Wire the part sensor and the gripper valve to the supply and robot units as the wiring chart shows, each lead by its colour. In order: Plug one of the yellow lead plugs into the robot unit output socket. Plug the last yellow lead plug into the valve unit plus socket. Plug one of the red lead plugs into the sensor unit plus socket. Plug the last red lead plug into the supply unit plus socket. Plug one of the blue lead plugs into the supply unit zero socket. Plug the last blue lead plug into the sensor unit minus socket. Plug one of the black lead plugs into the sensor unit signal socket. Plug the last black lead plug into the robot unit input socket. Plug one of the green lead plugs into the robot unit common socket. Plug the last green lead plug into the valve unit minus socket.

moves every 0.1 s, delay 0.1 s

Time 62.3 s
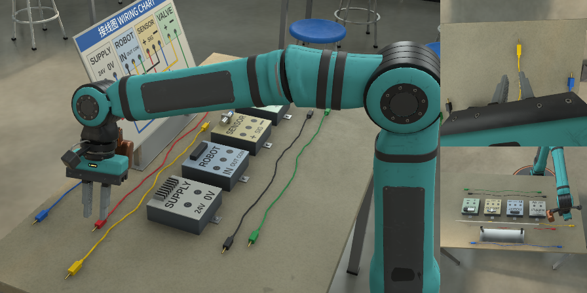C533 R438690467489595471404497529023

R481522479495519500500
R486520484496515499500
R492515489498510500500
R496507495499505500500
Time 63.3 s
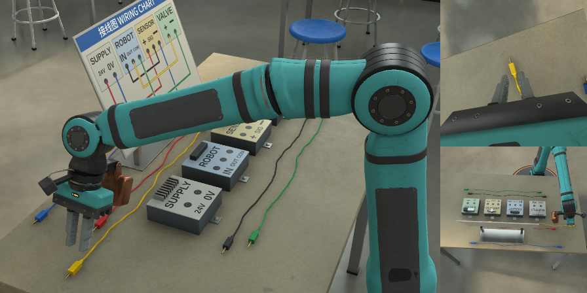C533 R432698460483594469413500549023

R502497500
hold
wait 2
R501500500
R500506498
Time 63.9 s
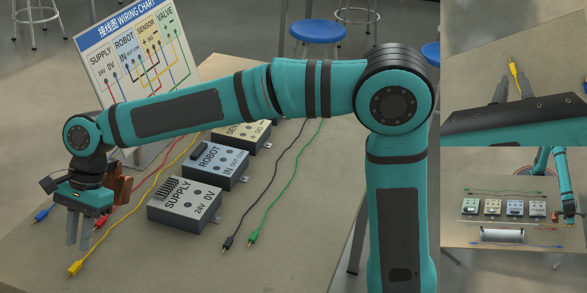C533 R432698460483594469413500549023

R499513495
R498519492500501500500
R498521491
R498518493
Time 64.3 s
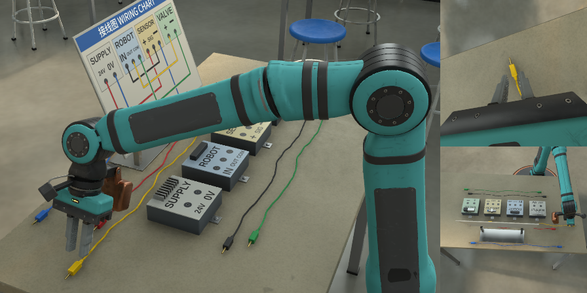C533 R431702459483594469413500549023

R498515495
R499511496
R500508497
R500504498
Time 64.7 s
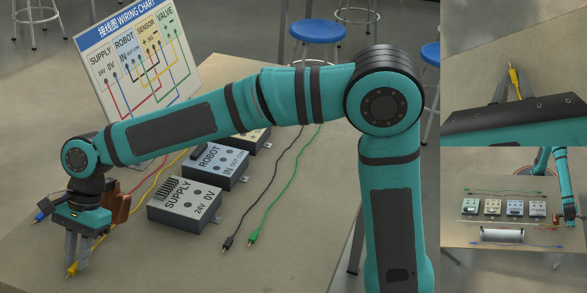C533 R430709456483594469413500549023

hold
hold
R501499500499500501478
hold
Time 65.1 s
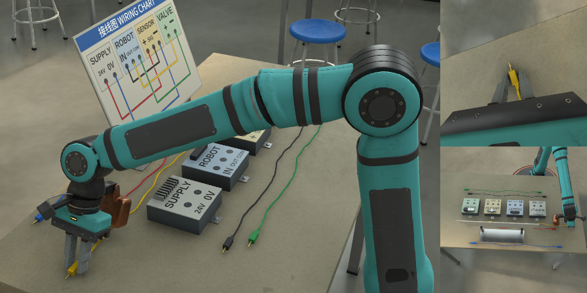C533 R430710456483594469413500549023

hold
R501499500500500500500
hold
hold
R504490503501499500500
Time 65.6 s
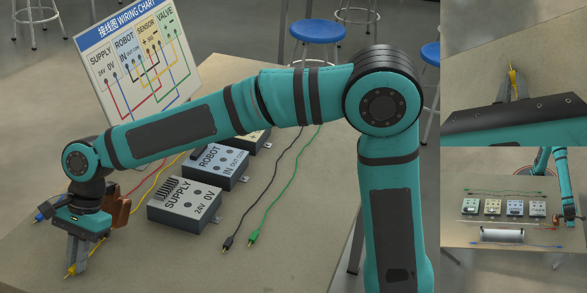C533 R430710456482593469413500549012

R508481508502498501500
R514473515506495503500
R519471521510492505500
R524473525514488506500
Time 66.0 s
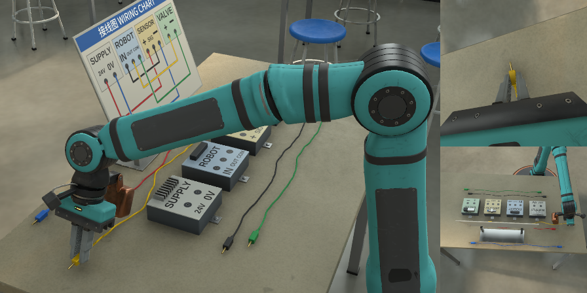C533 R434702460481594473411495544012

R527475528516487506500
R530478531517486507500
R532479534518486507500
R537480537518485507500
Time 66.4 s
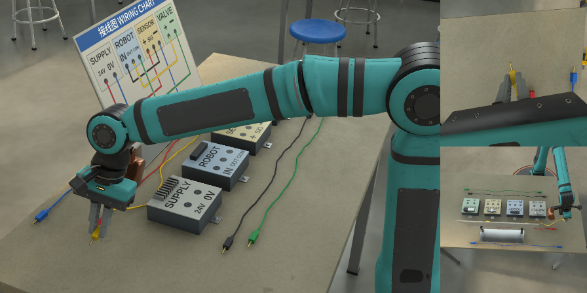C533 R442695469477596486406482529012

R540480541518485507500
R543480543518486508500
R545480545518486508500
R546480545518486508500
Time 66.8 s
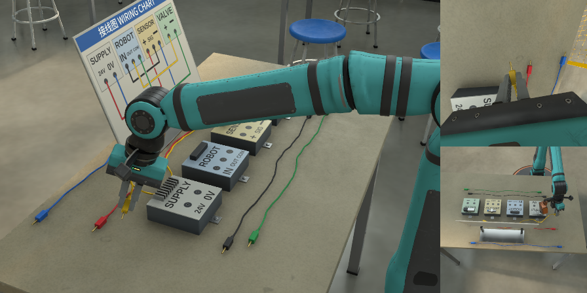C533 R458688485468595504405468504012

R547481546518486507500
R546483546518486507500
R546485546518486507500
R546486545518486507500
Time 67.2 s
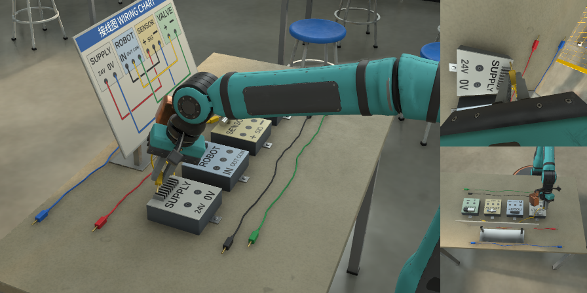C533 R474682501458589517410462480012

R546486545518486507500
R546486544517486507500
R545486543517486507500
R541487540517487507500
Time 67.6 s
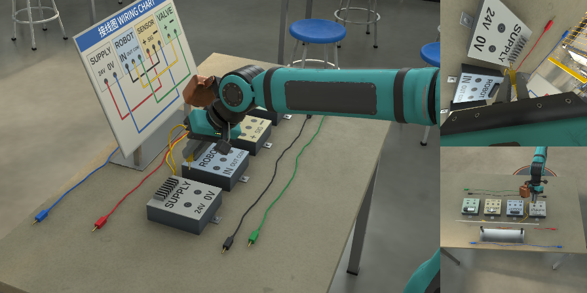C533 R488678515448582525418461459012

R538489536517487507500
R533490532516488507500
R530492529515488506500
R526494525515488506500
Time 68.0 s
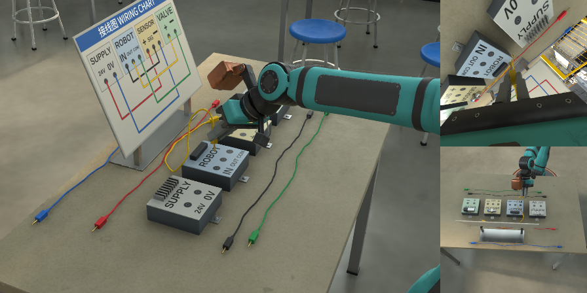C533 R500674527437572530429464439012

R523496522515488506500
R519497519515488507500
R517498517515488507500
R514500514516487507500
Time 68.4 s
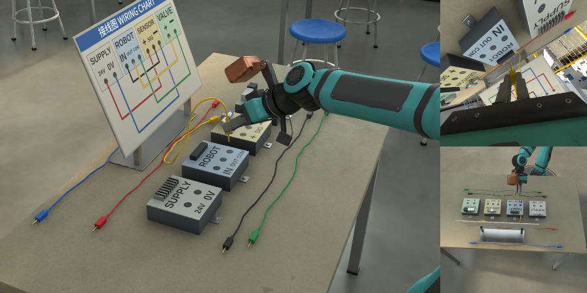C533 R508673535427561532442472424012

R511502511517486507500
R505504508517486507500
R501507505517486507500
R497510502517486507500
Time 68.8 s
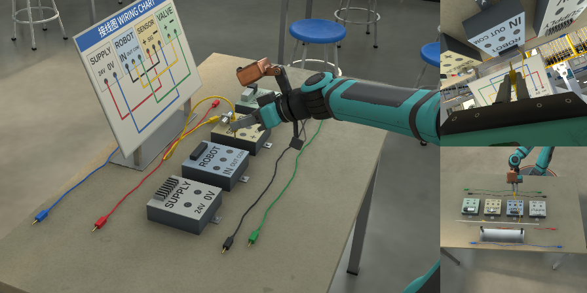C533 R511675539417547530460486409012

R495512500516486507500
R493515501512489506500
R492516501508493504500
R495512501
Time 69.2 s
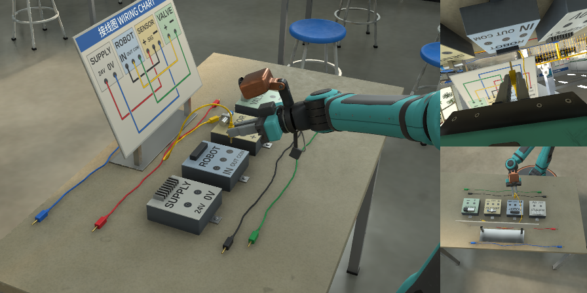C533 R508680539410536524473499404012

hold
hold
hold
hold
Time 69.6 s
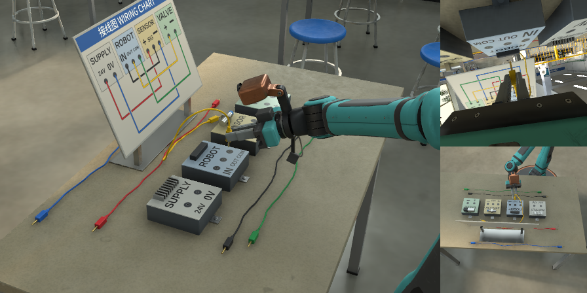C533 R508681539410535524474500403012

hold
R500499499
hold
hold
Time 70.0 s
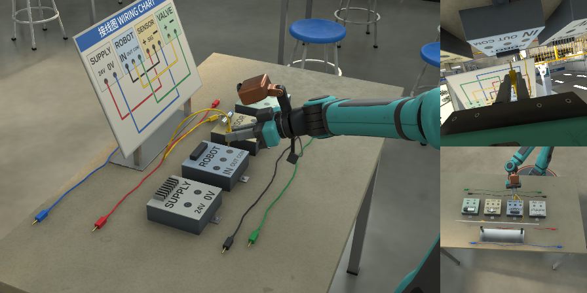C533 R508681539410536524474500403012

hold
hold
hold
R497505500501499500500
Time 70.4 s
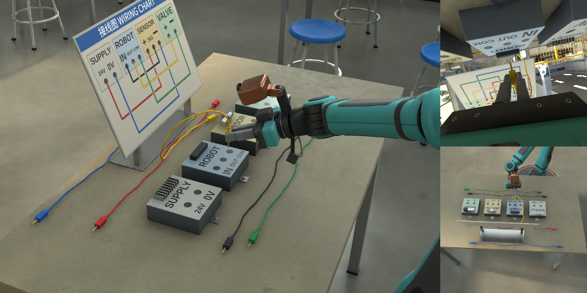C533 R508681539410536524474500403012

R495510500
R493515501500499500500
R494516500
R496514500
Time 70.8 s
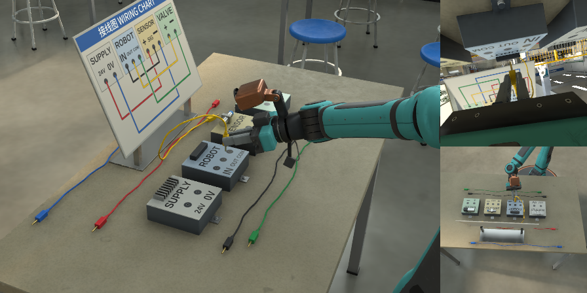C533 R506685539409536523475500403012

R498511500
R500509500
R500509500
R501509499
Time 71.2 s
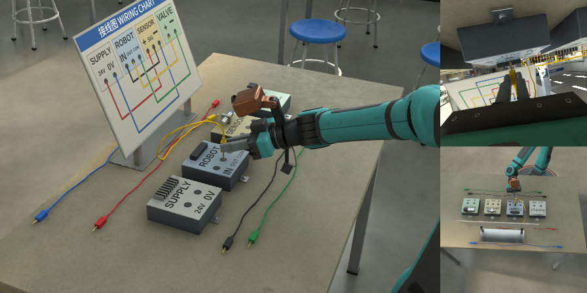C533 R505690540409535523475500403012

R501507499
R501504499
hold
hold
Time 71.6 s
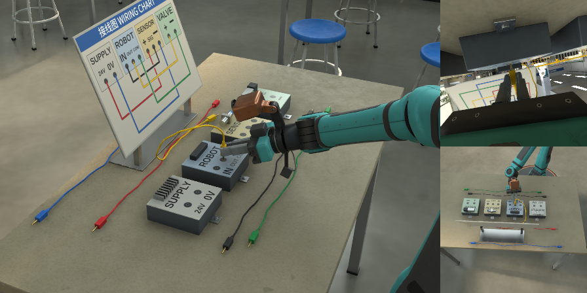C533 R505692540409535523475500403012

hold
R501504499
R501509499
R501512499
R501511499
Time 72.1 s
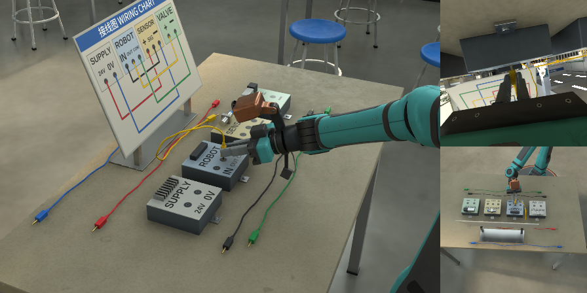C533 R505694540409535523475500403012

R501509499
hold
R500501499
R500499499
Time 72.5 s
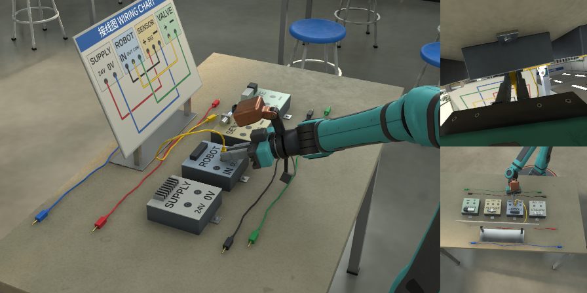C533 R505695540409534523475500403012

hold
hold
R501498499
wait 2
R501498499500500500510
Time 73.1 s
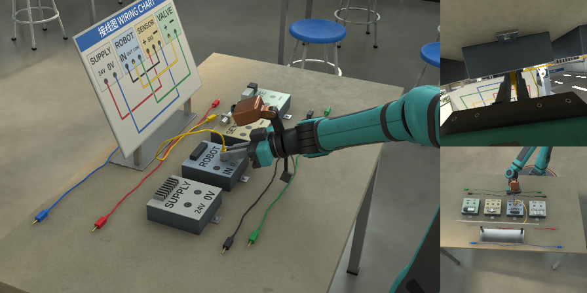C533 R505695540409536523475500403012

hold
hold
hold
R502498499
R508493497
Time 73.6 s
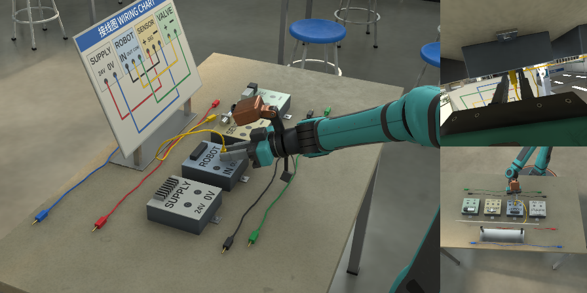C533 R505695539409536523475500403022

R515486496500499499500
R521476494502497496500
R523468493504495492500
R520464495506492488500
